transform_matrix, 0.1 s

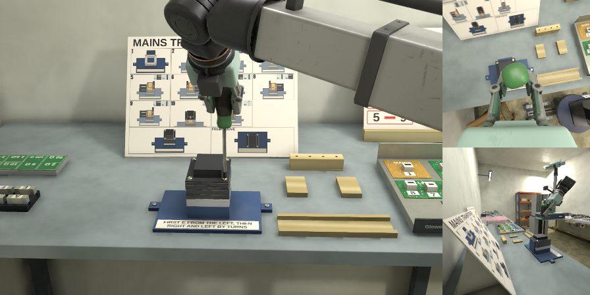R 611 -489 236, -9 -62 -78, -99 15 0, 32. Base. Camera 566 285 505, 6 -91 -41, -100 -6 -2
matrix: -0.115 -0.989 -0.092 0.611 -0.774 0.147 -0.615 -0.489 0.622 0.000 -0.783 0.236; gripper: 0.032
base: 0.000 0.000 0.000

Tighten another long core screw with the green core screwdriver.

matrix: -0.121 -0.988 -0.097 0.611 -0.777 0.155 -0.610 -0.489 0.618 0.002 -0.786 0.234; gripper: 0.026
